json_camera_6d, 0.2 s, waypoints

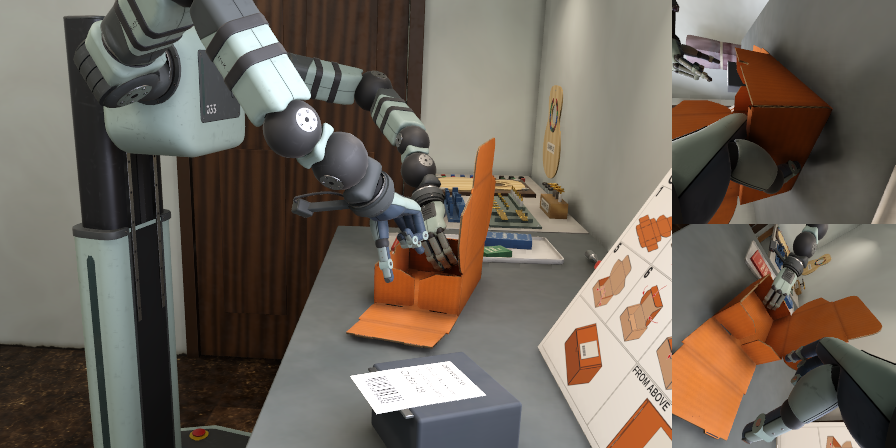R 98 52 909, 29 93 24, 53 -36 76, 59, tips 12 -10 103, 13 87 105, 5 36 63, -8 33 56. L 204 76 1209, 45 89 7, 30 -23 93, 3, tips 12 -31 102, 20 -46 103, 4 -48 103, -10 -50 101. Base. Camera 390, 1 -97 -25
{"right": {"position": [0.098, 0.052, 0.909], "rotation": [-0.793, 0.097, 0.602, 0.535, -0.364, 0.763], "gripper": 0.059, "thumb": [0.012, -0.010, 0.103], "index": [0.013, 0.087, 0.105], "middle": [0.005, 0.036, 0.063], "ring": [-0.008, 0.033, 0.056]}, "left": {"position": [0.204, 0.076, 1.209], "rotation": [-0.838, 0.400, 0.373, 0.304, -0.227, 0.925], "gripper": 0.003, "thumb": [0.012, -0.031, 0.102], "index": [0.020, -0.046, 0.103], "middle": [0.004, -0.048, 0.103], "ring": [-0.010, -0.050, 0.101]}, "base": [0.000, 0.000, 0.000]}

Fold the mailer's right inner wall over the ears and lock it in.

{"right": {"position": [0.098, 0.061, 0.908], "rotation": [-0.792, 0.096, 0.603, 0.535, -0.367, 0.761], "gripper": 0.057, "thumb": [0.012, -0.007, 0.105], "index": [0.013, 0.086, 0.105], "middle": [0.005, 0.036, 0.063], "ring": [-0.008, 0.033, 0.056]}, "left": {"position": [0.203, 0.089, 1.216], "rotation": [-0.844, 0.381, 0.378, 0.305, -0.239, 0.922], "gripper": 0.001, "thumb": [0.017, -0.059, 0.087], "index": [0.017, -0.033, 0.097], "middle": [0.004, -0.041, 0.101], "ring": [-0.010, -0.048, 0.100]}, "base": [0.000, 0.000, 0.000]}
